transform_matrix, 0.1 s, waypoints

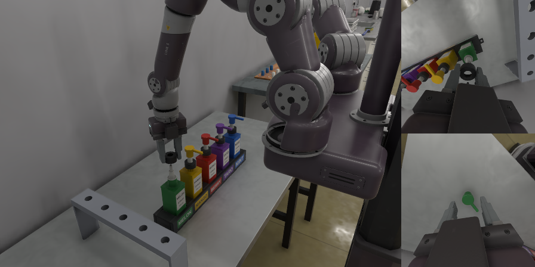R 293 -472 61, 0 0 -100, -71 70 0, 56. L 402 193 244, 1 0 -100, 56 83 0, 37. Base. Camera -80 731 688, 50 -73 -46, -83 -56 -3
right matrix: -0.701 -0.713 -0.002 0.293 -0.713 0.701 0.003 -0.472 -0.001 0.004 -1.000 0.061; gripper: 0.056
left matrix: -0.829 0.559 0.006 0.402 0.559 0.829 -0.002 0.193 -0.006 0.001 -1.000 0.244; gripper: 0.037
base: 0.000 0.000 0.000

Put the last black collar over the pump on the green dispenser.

right matrix: -0.693 -0.721 0.002 0.294 -0.721 0.693 0.006 -0.473 -0.005 0.003 -1.000 0.061
left matrix: -0.829 0.560 0.006 0.401 0.560 0.829 -0.002 0.193 -0.006 0.002 -1.000 0.240; gripper: 0.027
